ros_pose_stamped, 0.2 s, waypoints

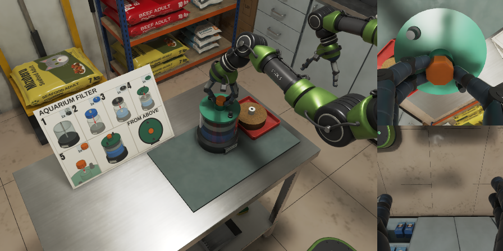R 606 -312 138, 0 0 -100, 100 0 0, 126, tips 0 -75 146, 12 74 147, -12 74 147. L 706 170 215, 0 0 -100, 77 64 0, 25, tips 0 22 144, 12 -21 146, -12 -19 146. Base. Camera 164 779 966, 51 -44 -74, -65 -76 0
right_pose: {position: {x: 0.6060, y: -0.3118, z: 0.1376}, orientation: {x: -0.707, y: -0.707, z: 0.000, w: 0.000}}
right_gripper: {position: 0.1261}
right_thumb: {thumb_x: 0.0000, thumb_y: -0.0748, thumb_z: 0.1456}
right_index: {index_x: 0.0115, index_y: 0.0736, index_z: 0.1467}
right_middle: {middle_x: -0.0115, middle_y: 0.0736, middle_z: 0.1467}
left_pose: {position: {x: 0.7056, y: 0.1697, z: 0.2150}, orientation: {x: -0.425, y: -0.905, z: 0.000, w: 0.001}}
left_gripper: {position: 0.0245}
left_thumb: {thumb_x: 0.0000, thumb_y: 0.0219, thumb_z: 0.1442}
left_index: {index_x: 0.0115, index_y: -0.0205, index_z: 0.1461}
left_middle: {middle_x: -0.0115, middle_y: -0.0190, middle_z: 0.1456}
base: {forward: 0.0000, left: 0.0000, turn_left: 0.000}

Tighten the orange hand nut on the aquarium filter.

right_pose: {position: {x: 0.6055, y: -0.3118, z: 0.1378}, orientation: {x: -0.707, y: -0.707, z: 0.000, w: 0.000}}
left_pose: {position: {x: 0.7041, y: 0.1701, z: 0.2138}, orientation: {x: -0.425, y: -0.905, z: 0.000, w: 0.001}}
left_gripper: {position: 0.0120}
left_thumb: {thumb_x: 0.0000, thumb_y: 0.0231, thumb_z: 0.1443}
left_index: {index_x: 0.0115, index_y: -0.0216, index_z: 0.1461}
left_middle: {middle_x: -0.0115, middle_y: -0.0200, middle_z: 0.1456}
base: {forward: -0.0001, left: 0.0000, turn_left: 0.000}
